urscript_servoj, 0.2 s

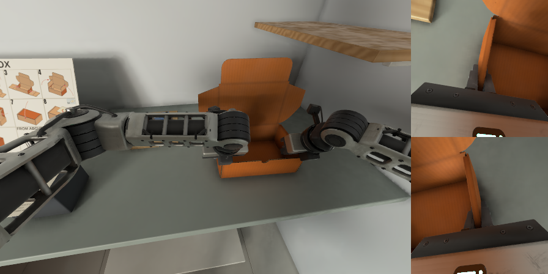R joints 61 55 -67 111 52 -70 44, 517 -219 25, 54 10 -84, 19 -98 0, 9. L joints 77 13 -87 101 47 -97 97, 471 1 31, 50 10 -86, 19 -98 0, 8. Torso joints 345. Base. Head 6 40. Camera 122 9 393, 76 7 -64, 10 -100 0
servoj([1.0609, 0.9642, -1.1629, 1.9452, 0.9055, -1.2209, 0.7697]) # right
rq_move(235) # right
servoj([1.3506, 0.2189, -1.5181, 1.7641, 0.8263, -1.6915, 1.6853]) # left
rq_move(235) # left
set_torso([0.345])
set_base([0.000, 0.000, 0.0000])
set_head([0.0979, 0.6983])

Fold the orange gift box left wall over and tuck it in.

servoj([1.0575, 0.9606, -1.1668, 1.9339, 0.9120, -1.2103, 0.7545]) # right
rq_move(255) # right
servoj([1.3289, 0.2162, -1.5900, 1.7520, 0.7601, -1.6419, 1.7243]) # left
rq_move(255) # left
set_torso([0.343])
set_base([0.000, 0.000, -0.0004])
